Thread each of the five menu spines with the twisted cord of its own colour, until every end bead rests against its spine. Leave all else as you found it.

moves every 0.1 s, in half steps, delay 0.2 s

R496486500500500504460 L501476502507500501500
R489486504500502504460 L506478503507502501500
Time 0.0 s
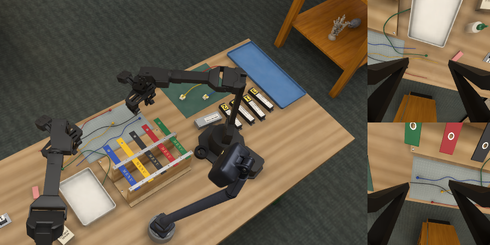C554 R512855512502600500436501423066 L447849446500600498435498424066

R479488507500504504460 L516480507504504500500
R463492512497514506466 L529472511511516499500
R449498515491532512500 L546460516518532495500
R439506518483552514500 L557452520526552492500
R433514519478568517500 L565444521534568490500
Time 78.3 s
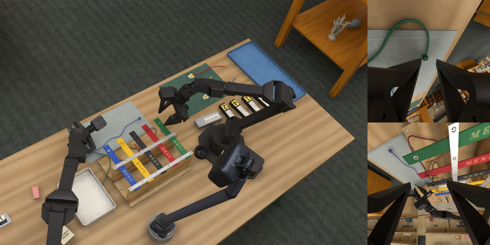C554 R531846496447583481527495404060 L456886495499583556437456564028

R397502496453568485500 L560298480513482479500
R401504496453570485497 L572304473511482475500
R407504497452572484500 L583314467511482475500
R411506497452574484497 L590330461510482474500
R416508497452574484500 L595348453509484475500
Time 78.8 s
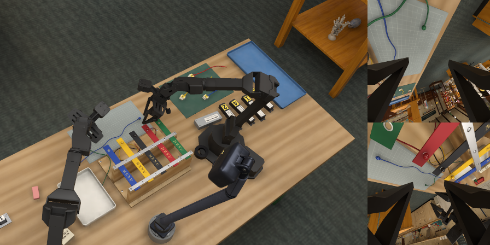C554 R513849496449584480483467407051 L463862492501583556425464555066

R416510494452574484497 L604360448509486475500
R417510492452574484500 L609364445509486475500
R417508492452574484497 L614378442506488474500
R417508492452572484500 L618398440502490476500
R418510493453572483497 L622418440503492477500
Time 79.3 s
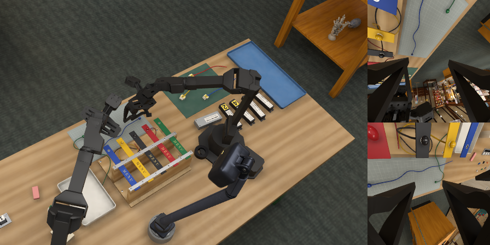C554 R499854496451585478434448445045 L480844484508583556413478545066

R419512495452572481500 L626430438504494479500
R419514495454574480497 L622452440505498481500
R419516495454574480500 L613474443505500481500
R419518495454574480497 L591490453506502485500
R416518494456572479500 L569492463508504489500
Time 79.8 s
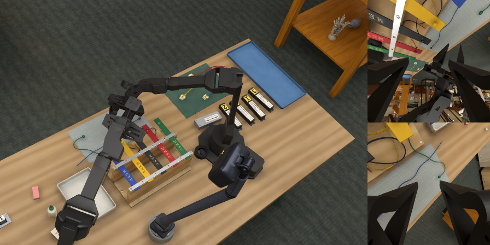C554 R485860496453585476412453505036 L503838473515584553408492539066

R414522494456572479497 L547486474
R412524494456572479500 L530476481
R411530493459570480497 L518464487509502495500
R413532492462564482500
R420534492472550486497
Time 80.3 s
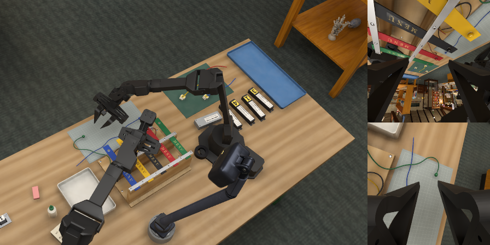C554 R470868496456586474424479562030 L517845467520584551409497541066

R428530495480536493500
R442522496488520500500
R456510495
R468496495
hold
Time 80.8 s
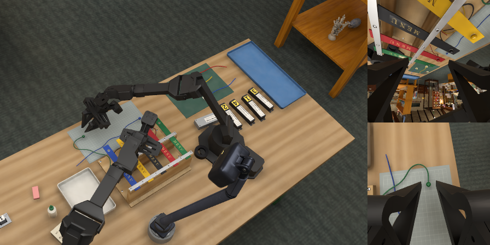C554 R457879497457586472449502586024 L517846466521584551409497541066

hold
hold
R492490493
R497504490498502505500
R503520489
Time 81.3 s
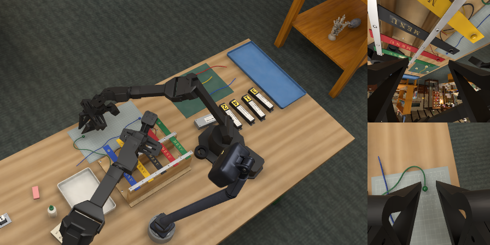C554 R455881497457586472450503586024 L517846466521584551409497541066

R508528489
R507524487
R505516488
R501506490
R500498491
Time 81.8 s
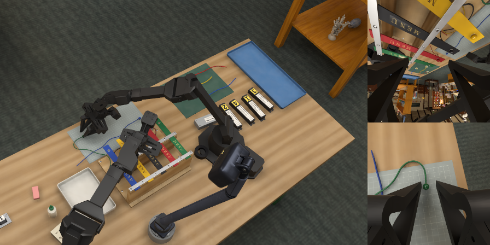C554 R456887496456585472451503587024 L517846466521584551409497541066

hold
R496490493
hold
R495488491500498504497
hold
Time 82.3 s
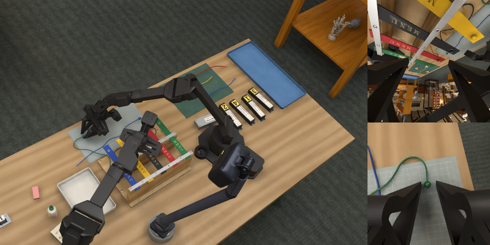C554 R457889496456585472451503587024 L517846466521584551409497541066

R495486491500498504497
hold
R494486494500498504497
hold
R494486497500500504497
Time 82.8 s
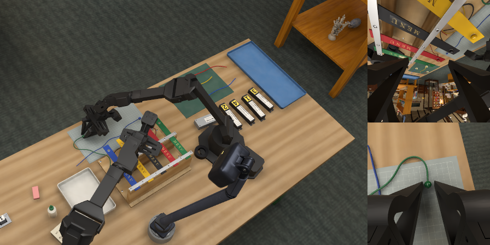C554 R457889496456585472451503587016 L517846466521584551409497541066

hold
R494486497500500504497
hold
R494486497502500503497
hold
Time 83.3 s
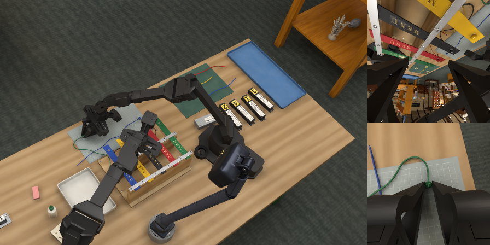C554 R457889495456585472451503587011 L517846466521584551409497541066

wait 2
R491452496499498507500
R489418497501498511500
R497388499506492515500
R506356506513484523500
R519336510525470532500
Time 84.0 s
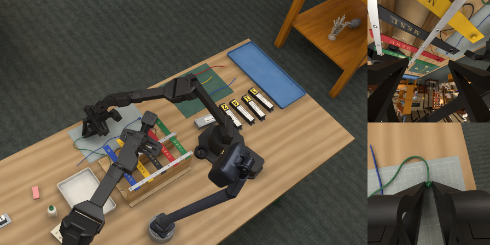C554 R458888495457586472450503587011 L518846466521584551409497541066

R537332516535458538500
R548328519545450543500
R554328522551446545500
R559332524556444546500
R563340526559444547500
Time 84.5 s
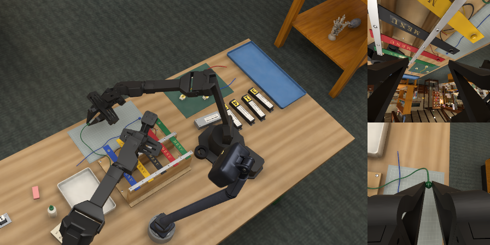C554 R464864496448582476432477569011 L518846466521584551409497541066

R566348527562444545500
R567354529566446543500
R568358531567446542500
R570360530572448542500
R573364528573450539500
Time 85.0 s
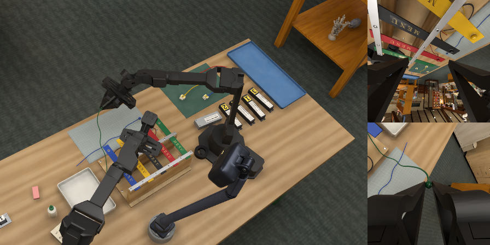C554 R476839500435575484424438520011 L518846466521584551409497541066

R574366525576452537500
R577368523577454535500
R581366521580456533500
R582362520582458532500
R584356519585462533500
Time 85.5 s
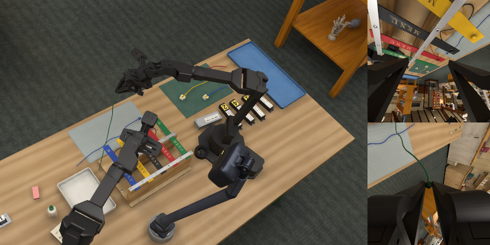C554 R489817504424564493444429459011 L518846466521584551409497541066

R588354514584464531500
R592352512584466526500
R598352507582468523500
R605348503576472521500
R608354496564478519500
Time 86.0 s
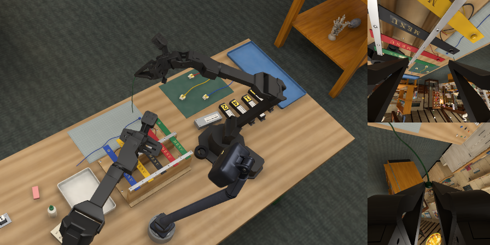C554 R505794507414552504471460413011 L518846466521584551409497541066

R605362491548484516500
R600380485530488513500
R590396481517492509500
R579418476508492507500
R563436474503490505500
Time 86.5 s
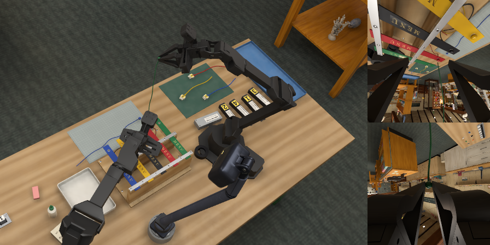C554 R524771507410542510486492401011 L518846466521584551409497541066

R548452475503490505500
R534466479501492506500
R521482484500494504500
R510494490
R506502494
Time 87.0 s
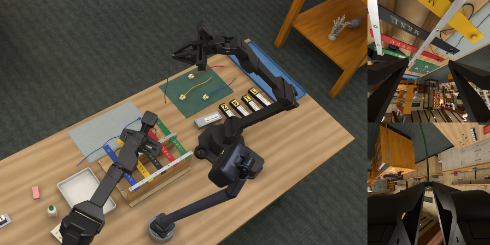C554 R533763503410542507490494401011 L518846466521584551409497541066

R503510496
R503512496
R503512496499498503500
R503508496
R503504496
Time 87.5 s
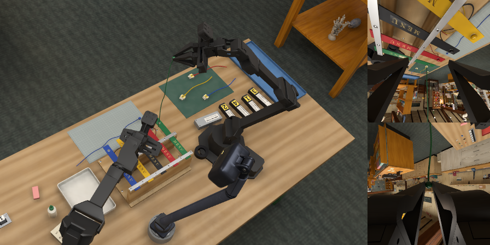C554 R534765503409542506491494401011 L518846466521584551409497541066

R503500498
hold
hold
hold
hold
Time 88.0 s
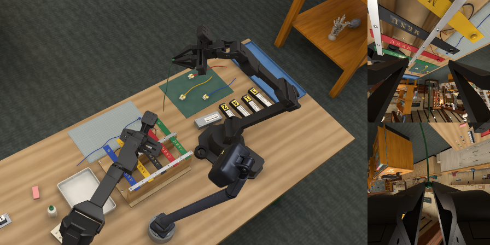C554 R533768502409542505492494401011 L518846466521584551409497541066

hold
hold
hold
hold
hold
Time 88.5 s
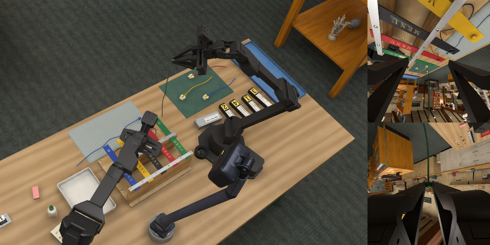C554 R533768502409542505492494401011 L518846466521584551409497541066

hold
hold
hold
hold
hold
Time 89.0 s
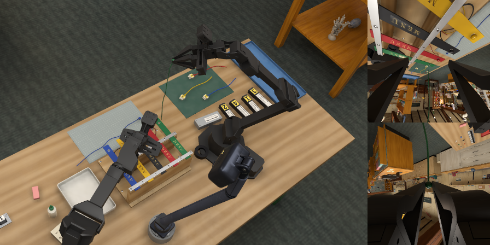C554 R533768502409542505492494401011 L518846466521584551409497541066

hold
hold
hold
hold
hold
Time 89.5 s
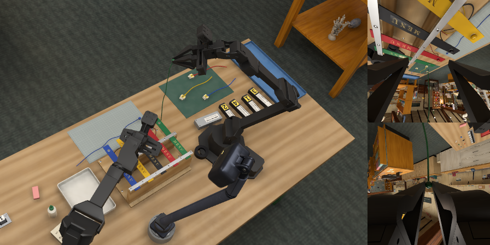C554 R533768502409542505492494401011 L518846466521584551409497541066

hold
hold
hold
R499498503
R497504506
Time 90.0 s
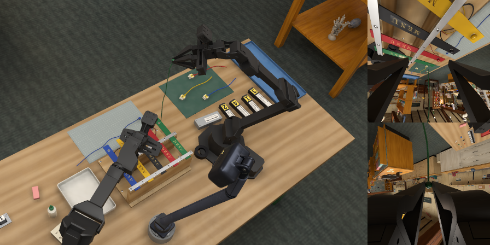C554 R533768502409542505492494401011 L518846466521584551409497541066

R496508509
R497506511
R499502507
R500498504
hold
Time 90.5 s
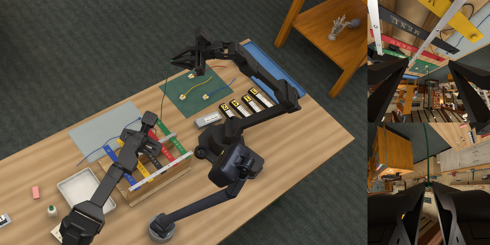C554 R532770503409542505492494400011 L518846466521584551409497541066

hold
hold
hold
hold
hold
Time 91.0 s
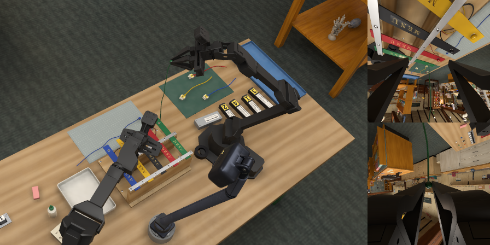C554 R532770503409542504492494401011 L518846466521584551409497541066

hold
R504490503
hold
R504488503
R505488502
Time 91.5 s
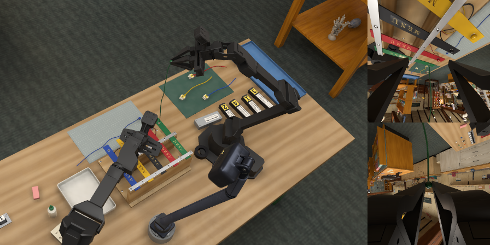C554 R532770503409542504492494401011 L518846466521584551409497541066

hold
hold
hold
hold
hold
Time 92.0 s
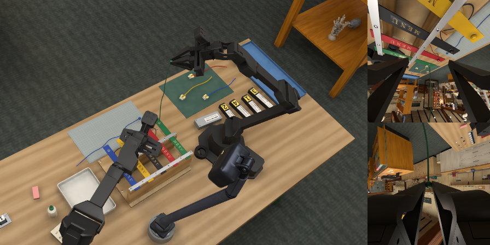C554 R532770503410542505492494401011 L518846466521584551409497541066

R504498500
R503514498502502503500
R503544498503502501500
R502570495502500499500
R500592496500498496500
R500600496500498491500
R500594496500498491500
